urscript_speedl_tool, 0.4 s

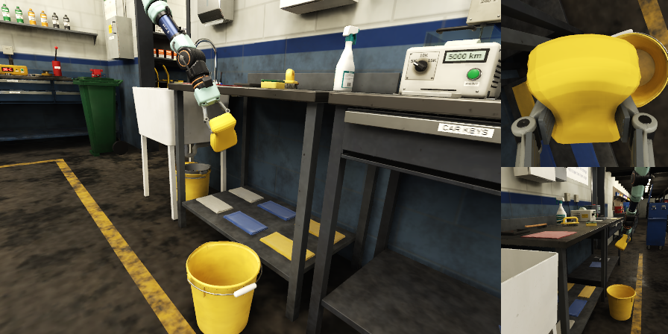R -90 128 890, 45 86 -22, -86 35 -36, 49. Base. Camera 905, 1 28 96, 100 -5 0

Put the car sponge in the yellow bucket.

speedl(in_tool([-0.030, 0.030, 0.068, 0.00, 0.00, 0.00]), a=5)
rq_move(127)
set_base([0.000, 0.000, 0.000])
